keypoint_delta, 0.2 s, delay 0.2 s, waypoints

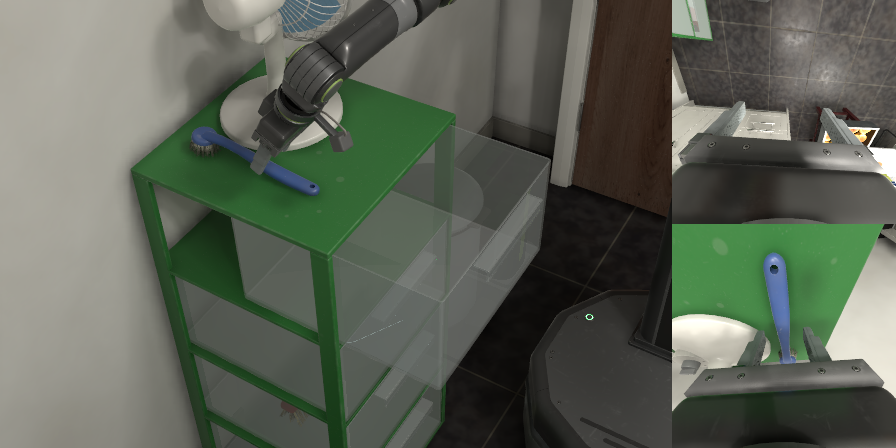R -153 954 1180, -39 88 27, -56 0 -83, 54. L 415 834 570, 0 100 0, 83 0 -55, 110. Camera 1884, -4 68 73, 100 5 0

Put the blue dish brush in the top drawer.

R492522509496501494503501500 L501499499499501500499500500
